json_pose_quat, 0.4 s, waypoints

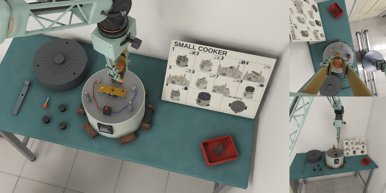R 729 -453 1116, -2 -1 -100, -94 34 2, 31. Base. Camera 168 -679 2141, 43 10 -90, 24 -97 0
{"arm": {"position": [0.729, -0.453, 1.116], "rotation": [0.012, 0.574, -0.819, -0.001], "gripper": 0.031}, "base": [0.000, 0.000, 0.000]}

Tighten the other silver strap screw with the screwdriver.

{"arm": {"position": [0.731, -0.454, 1.113], "rotation": [0.011, 0.281, -0.960, -0.003], "gripper": 0.000}}
